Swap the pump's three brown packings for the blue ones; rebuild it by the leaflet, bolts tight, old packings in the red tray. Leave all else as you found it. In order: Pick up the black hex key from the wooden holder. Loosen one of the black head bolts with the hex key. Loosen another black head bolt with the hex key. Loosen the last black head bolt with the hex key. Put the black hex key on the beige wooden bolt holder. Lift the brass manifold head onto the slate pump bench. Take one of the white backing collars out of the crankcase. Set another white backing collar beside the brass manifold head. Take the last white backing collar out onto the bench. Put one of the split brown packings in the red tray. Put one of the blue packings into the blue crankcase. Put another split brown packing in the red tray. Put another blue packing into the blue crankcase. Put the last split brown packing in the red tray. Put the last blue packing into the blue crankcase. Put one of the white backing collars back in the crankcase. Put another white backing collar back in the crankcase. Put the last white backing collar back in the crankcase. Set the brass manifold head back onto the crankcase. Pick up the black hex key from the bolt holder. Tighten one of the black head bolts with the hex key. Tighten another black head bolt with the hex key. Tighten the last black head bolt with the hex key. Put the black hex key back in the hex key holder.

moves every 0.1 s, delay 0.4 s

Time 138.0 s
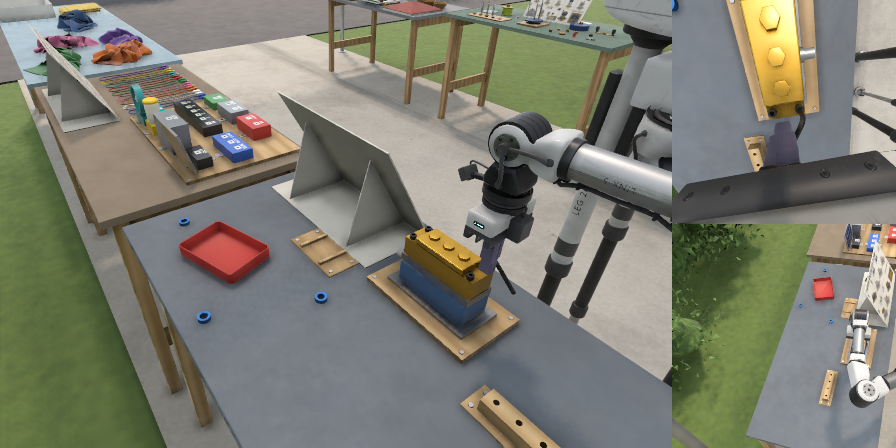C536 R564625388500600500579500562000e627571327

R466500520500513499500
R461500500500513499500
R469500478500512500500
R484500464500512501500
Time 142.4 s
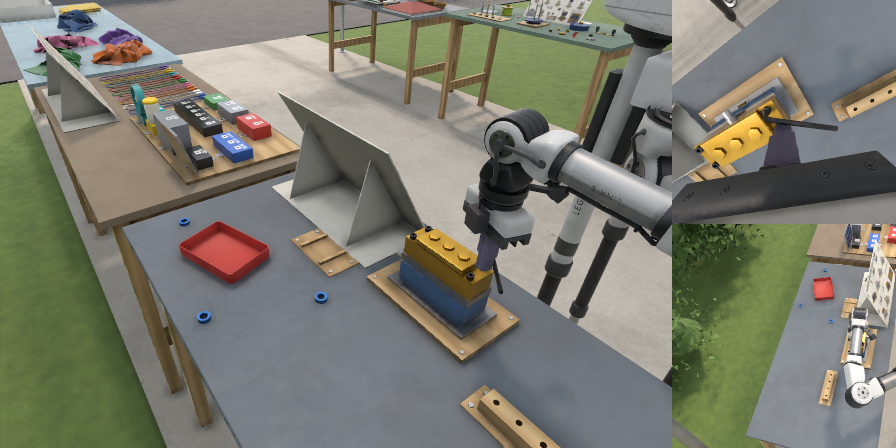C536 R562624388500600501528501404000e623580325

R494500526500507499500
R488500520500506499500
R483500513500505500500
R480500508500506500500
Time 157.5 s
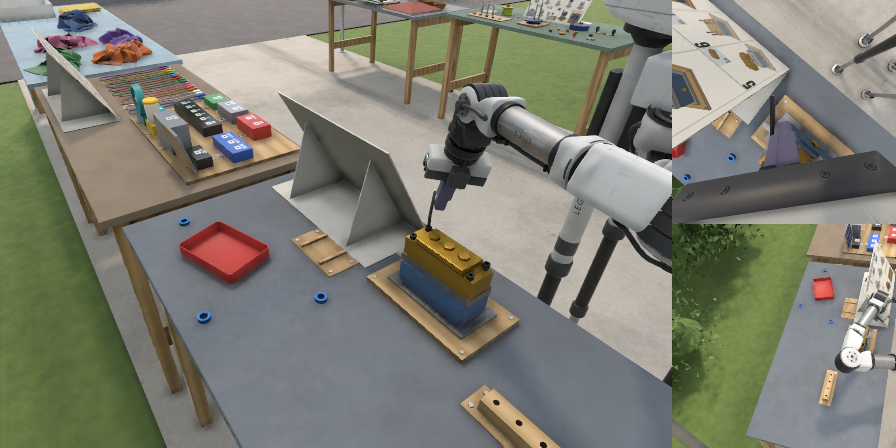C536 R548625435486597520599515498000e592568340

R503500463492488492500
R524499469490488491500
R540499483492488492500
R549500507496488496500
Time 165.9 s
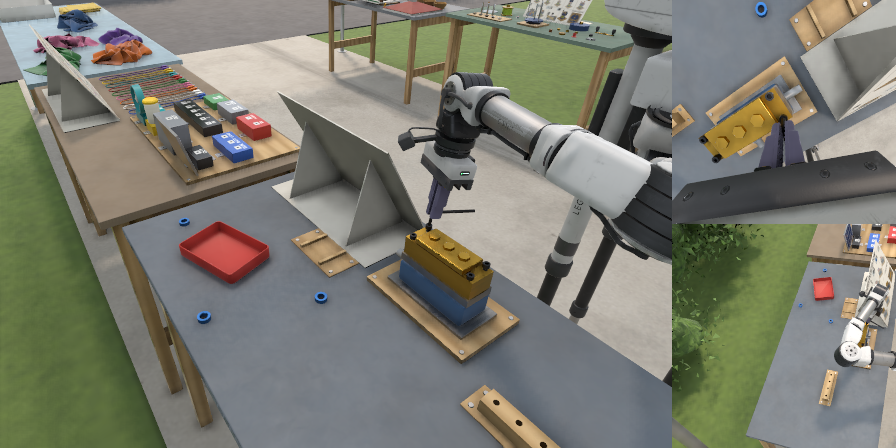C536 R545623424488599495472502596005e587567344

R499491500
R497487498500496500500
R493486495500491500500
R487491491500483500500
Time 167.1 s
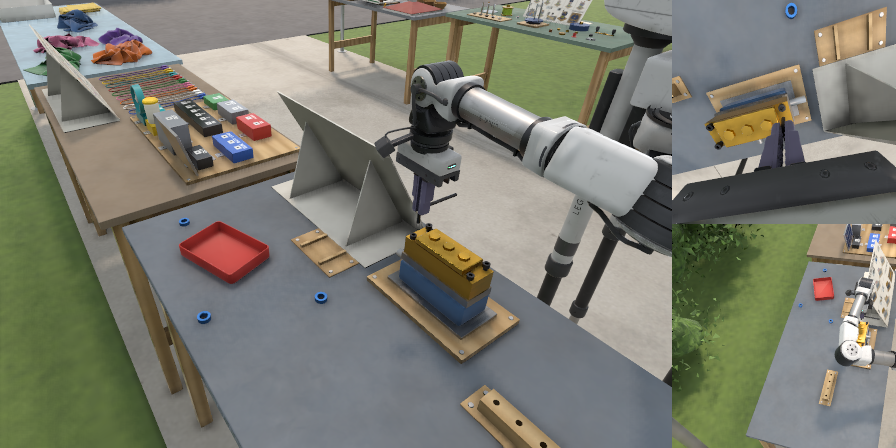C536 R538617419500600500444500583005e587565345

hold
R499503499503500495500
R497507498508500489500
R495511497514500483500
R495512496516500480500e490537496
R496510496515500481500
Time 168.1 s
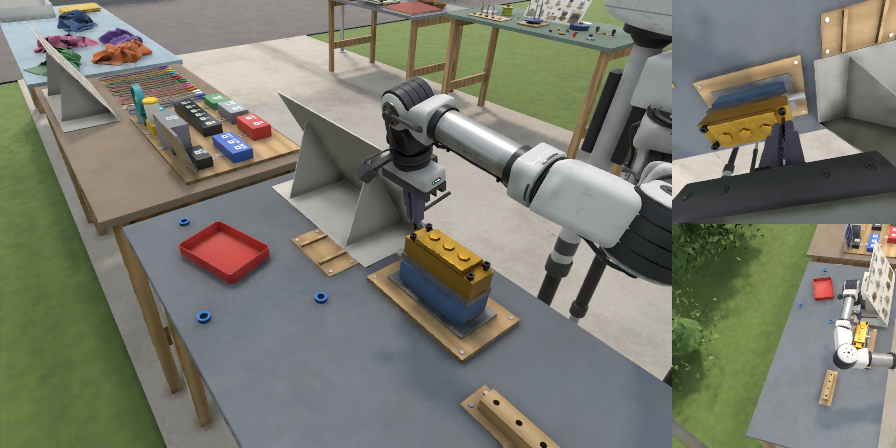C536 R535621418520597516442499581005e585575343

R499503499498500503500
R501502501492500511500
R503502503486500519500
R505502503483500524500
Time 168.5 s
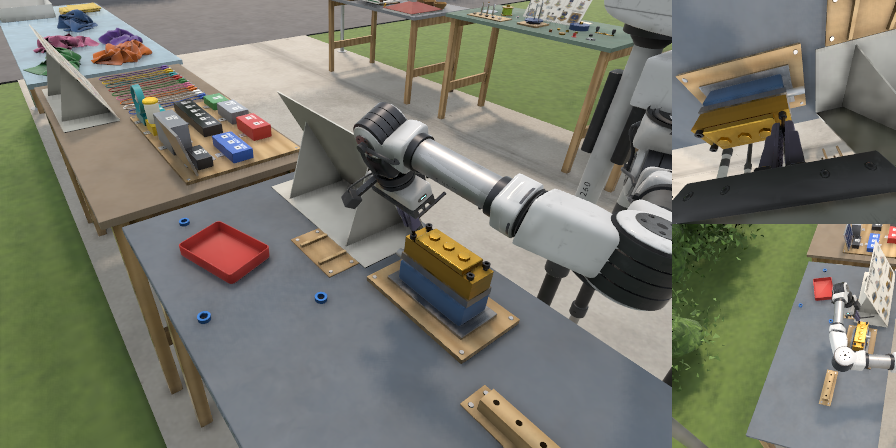C536 R535623417532591525441499581005e583582343

R505502503484501523500
R503502502490500515500
R501501501496500505500
hold
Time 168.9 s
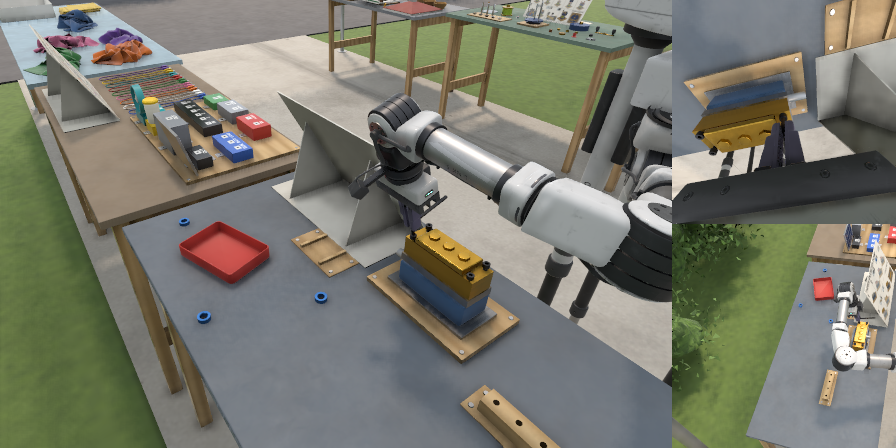C536 R535624417520597516441499581005e585576343

hold
hold
R500500500500500500511
hold
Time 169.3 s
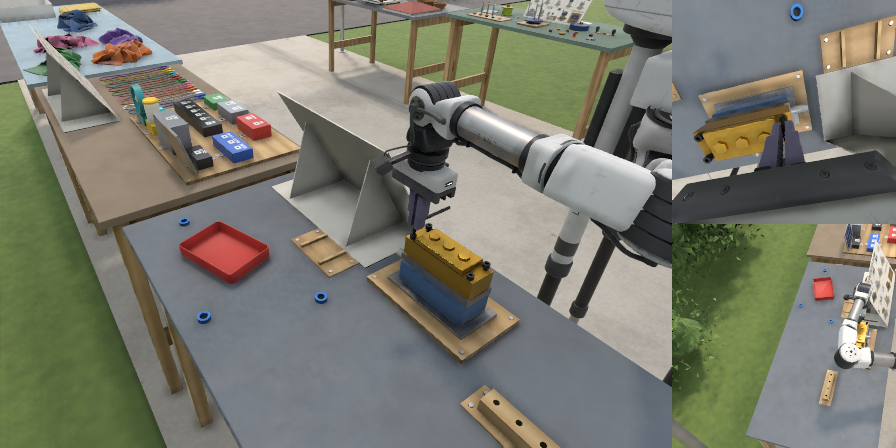C536 R536624418498600501441498581005e588568343

hold
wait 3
R497500498501500501500
R492501494503500502500
R488502490505500503484
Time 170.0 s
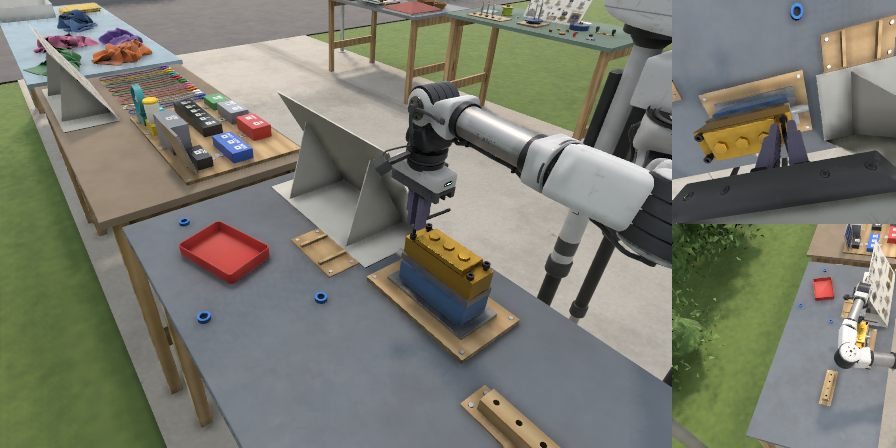C536 R536624418498600501442498581016e588568343

R487503487506500504500
R494502485505500503500e514515486
R505501484
R517500488
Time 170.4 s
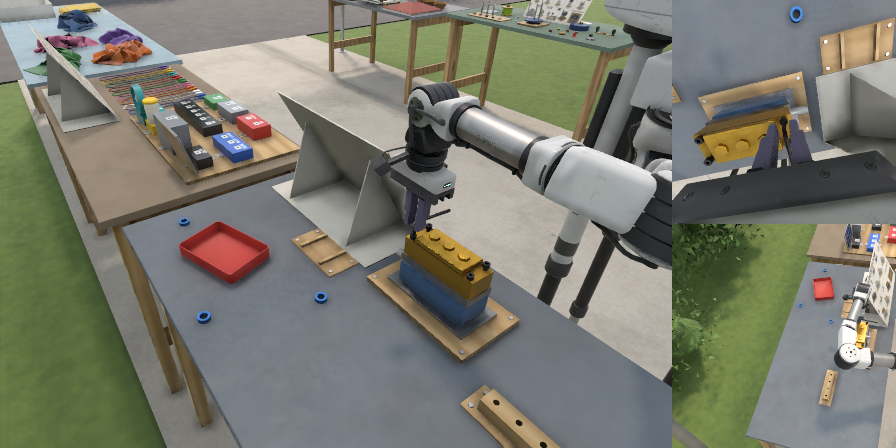C536 R535624417497600502442496581016e589569342

R526500496498500499500
R531500508498503499500
R532500520500508501500
R522500531504511504500
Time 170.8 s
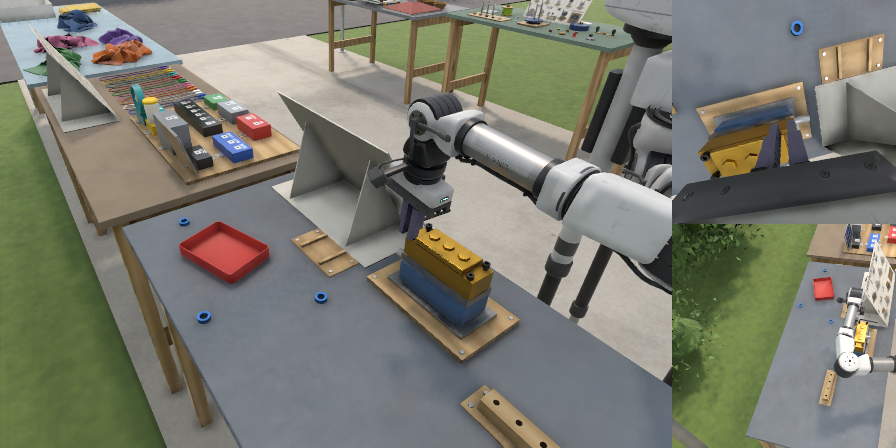C536 R533625412493599509442489581004e594574337

R503500540507513507500
R477500536508515508500
R454500520508517509500
R450500495504519508500
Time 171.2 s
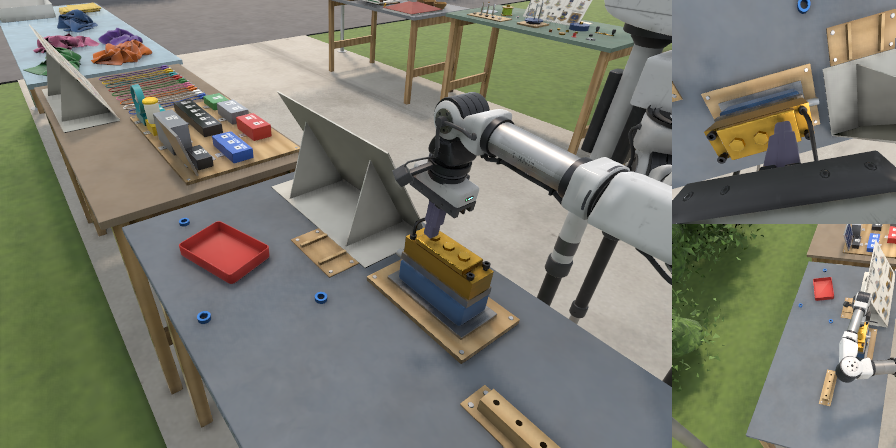C536 R544625414493599508446490583000e599573335

R463500469498519504500
R488499457491519500500e510504493
R515499458487519496500
R534500477487520496500
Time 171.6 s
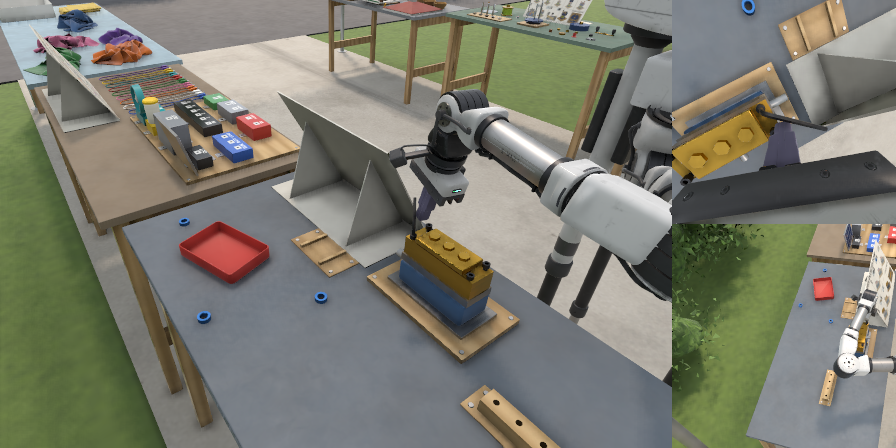C536 R537625427486597519466477591000e591578338

R542500501491520498500
R532500525498520502500
R511500540505519507500
R486500538509519510500
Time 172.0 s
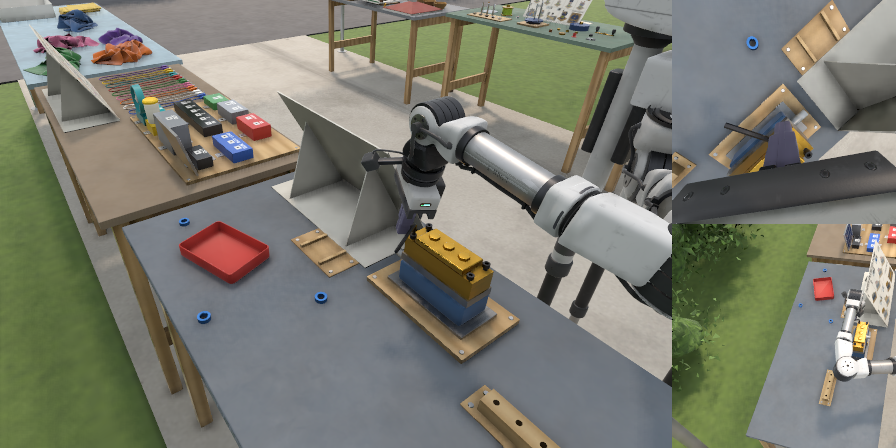C536 R531625413490598514492485598000e594580336

R466499523509519511500
R460499498504519508500
R468500473497519503500
R489500461490519498500
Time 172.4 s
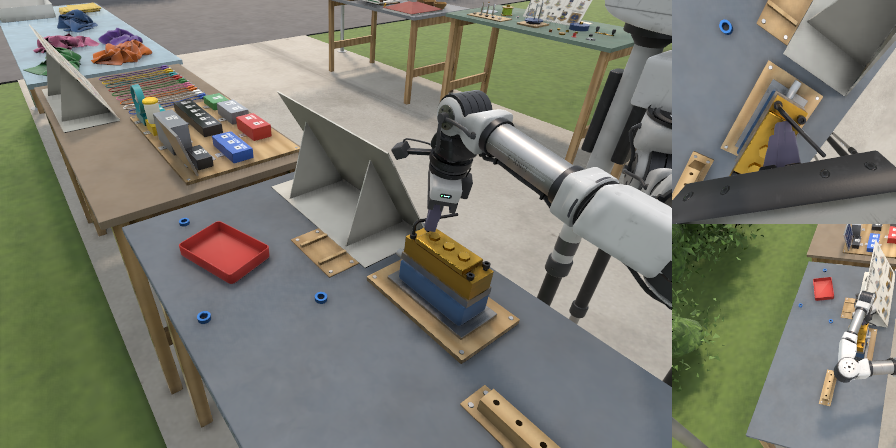C536 R542625419490599512519490598000e594579336

R515500461487519495500e513493493
R534499479488519496500e513491494
R542499503492520499500e508496496
R531499526498520503500
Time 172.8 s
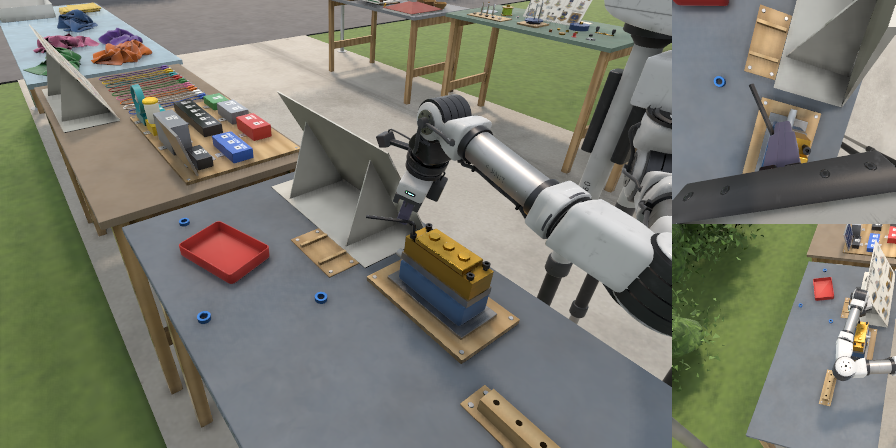C536 R529625421485597521546488588000e591585337

R510501540505519507500
R484501537509519510500
R464500522509520510500
R460499496504519507500
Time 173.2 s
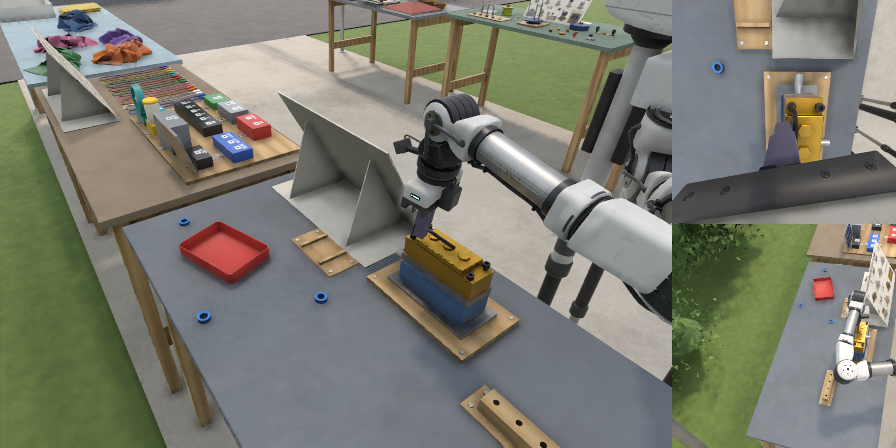C536 R539624412493599509568498574000e595583335

R470499472496519503500
R492500460490519499500
R517500462487519496500
R535500480488519496500
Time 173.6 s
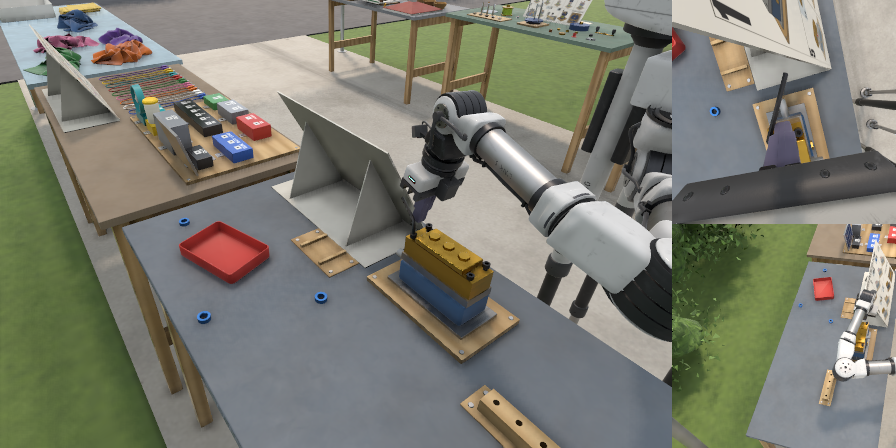C536 R536624425485597520585502552000e589588337

R541499506492519499500
R530500528499520503500
R508500541506520508500
R483500536509519510500
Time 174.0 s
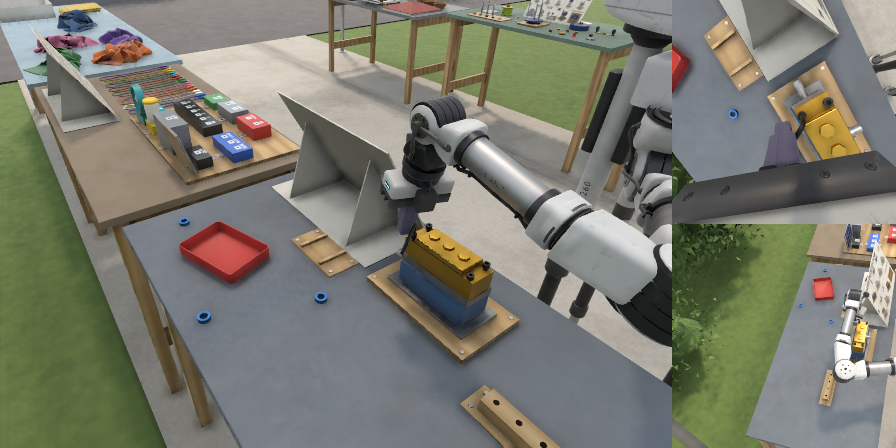C536 R532624412490598514596506527000e592588336

R463500519508519510500e485523508
R460500494503519507500
R470500471496519502500
R494500460490519498500
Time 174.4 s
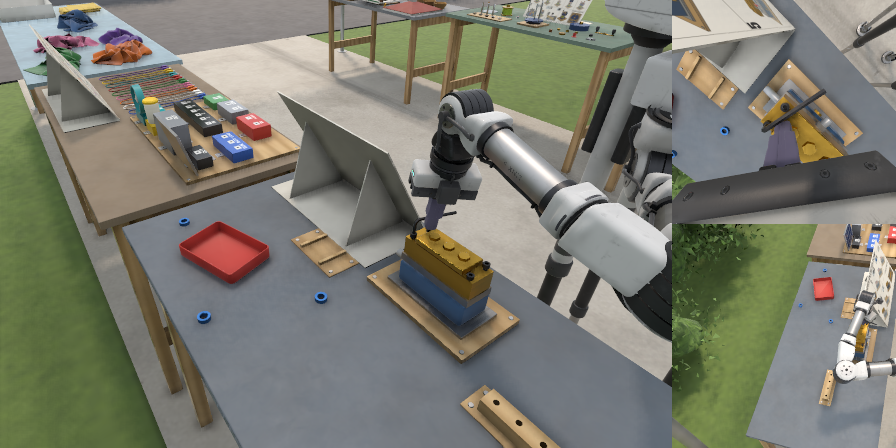C536 R542624420489599514599511500000e592588336

R520499463486519496500
R537499482488520496500
R541499507493519499500
R528500529500519503500
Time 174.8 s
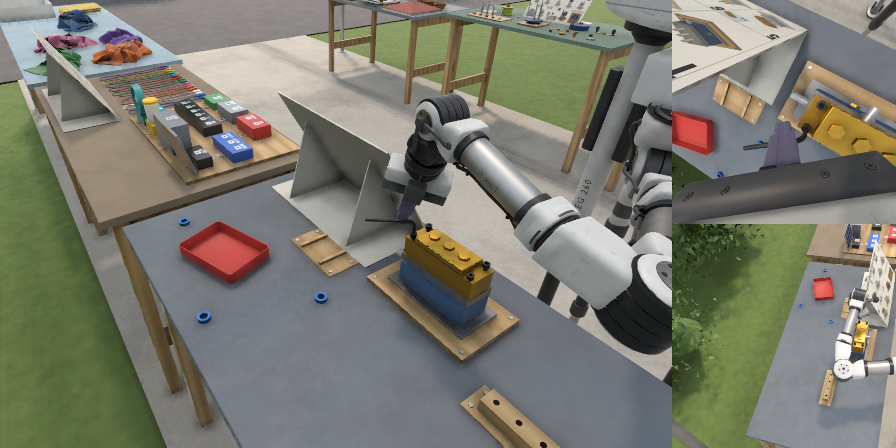C536 R529624420486597521595520474000e588593338

R505500541506519509500
R480500535509520510500
R462500518508520510500e487522508
R460500492503519507500e494515505
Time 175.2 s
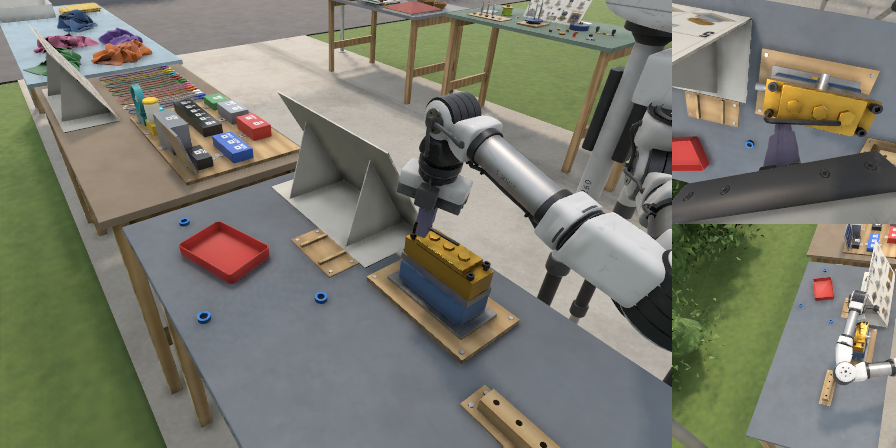C536 R540624412493599510584511447000e593589335

R472500469495519502500
R496499460489519498500
R522500464486519495500e517479489
R537499483489519496500e518473490
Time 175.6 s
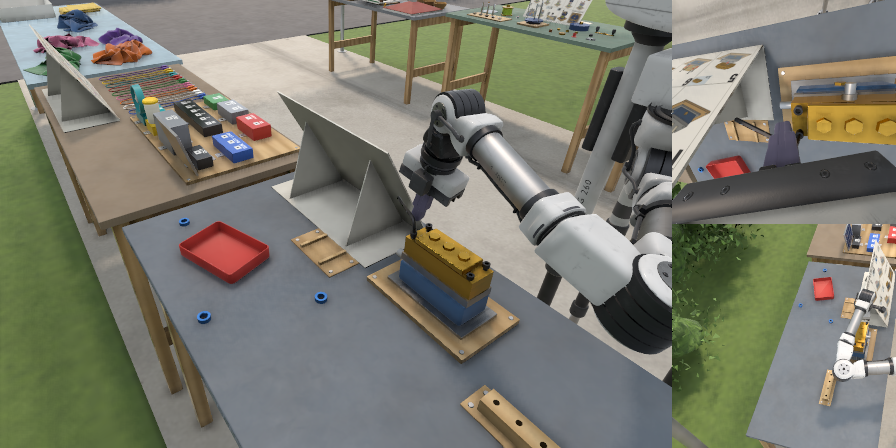C536 R535624425485597521564526428000e587595339

R541499509494519499500e510480495
R529499529500518504500e497497502
R510500537505517507500e488508507
R491501533508515508500e486514508
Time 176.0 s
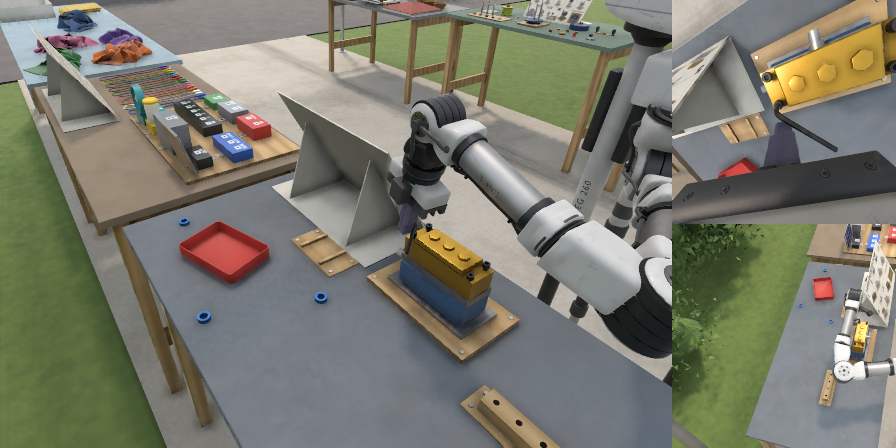C536 R532624412491599514543516411000e590593337

R479500524507513507500e486515508
R475500513506510507500e490513505
R476501504504509505500
R478499495502508504500
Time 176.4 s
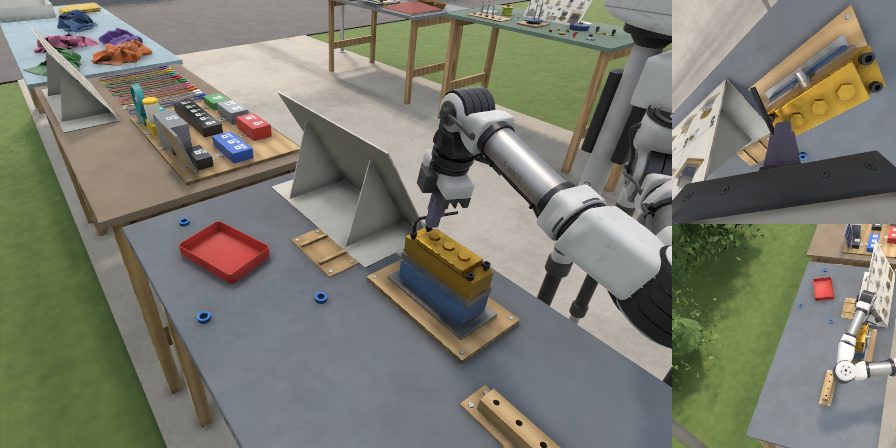C536 R543624420490599513519515403000e591589336

R481500490500507503500
R485500489499506502500
R491500490498505501500
R495499493
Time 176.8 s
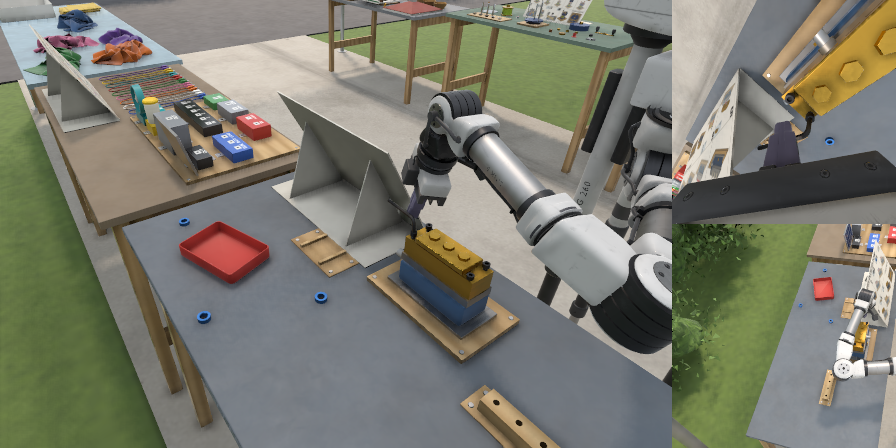C536 R535624426484596523501523403000e587594339

R498500496499501500500
hold
R500500500
hold
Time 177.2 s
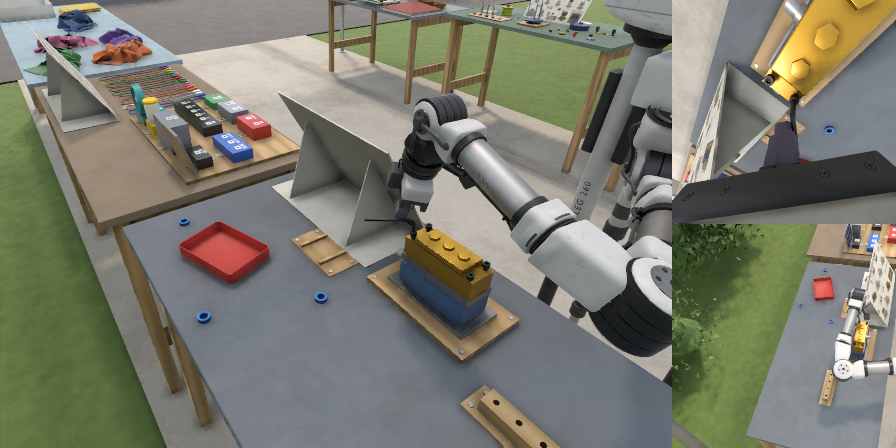C536 R528624422484596524492523403000e587595339

hold
hold
R501492501
R502485502498500498532
